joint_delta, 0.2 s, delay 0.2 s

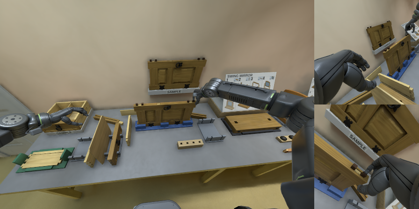R joints 93 55 -105 90 62 -49 50, 620 -297 265, 3 0 -100, 100 -3 3, 20, tips 13 17 104, 13 63 106, 5 36 62, -8 34 55, -18 33 50. L joints 58 86 -73 100 152 -33 -52, 494 332 303, 15 -55 -82, -83 38 -41, 35, tips 13 -16 104, 17 -63 105, 3 -64 105, -10 -64 102, -23 -66 92. Torso joints 786. Base. Head -5 43. Camera 130 -5 712, 73 -7 -68, -9 -100 0

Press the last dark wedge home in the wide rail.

R507502525412687585283499t500500500i500498499m500500500r500500500l500500500 L501505501505500500501501t500501500i500500500m500499500r500501500l500501500 T499 B500500500
